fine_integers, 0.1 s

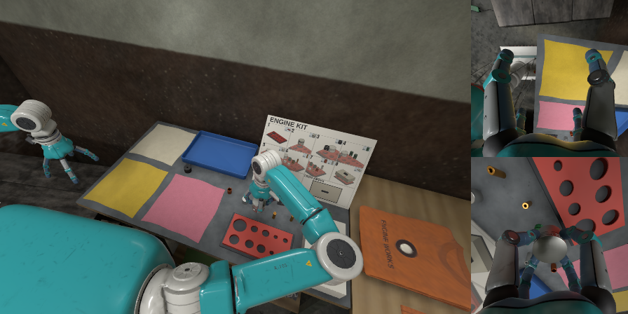R 410 -392 99, 0 -1 -100, -12 99 -1, 44, tips 0 -29 123, 29 0 123, 0 28 123, -28 0 123. L 343 268 203, 0 0 -100, 71 70 0, 126, tips 0 73 123, 73 0 123, 0 -73 123, -73 0 123. Base. Camera -24 -373 782, 68 12 -72, 20 -98 3
40990,-39189,9935,1946,-31325,112,4371,0,-2866,12326,2934,0,12304,0,2845,12305,-2780,0,12290,34263,26782,20261,12095,28938,-14,12610,0,7273,12311,7278,0,12309,0,-7277,12309,-7280,0,12308,0,0,0

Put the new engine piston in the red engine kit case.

38980,-37412,10003,4388,-31004,34,2874,0,-1389,11782,801,0,11456,0,770,11477,-786,0,11472,34269,26789,20259,12093,28935,-15,12610,0,7273,12312,7278,0,12309,0,-7277,12309,-7280,0,12308,-1,0,0
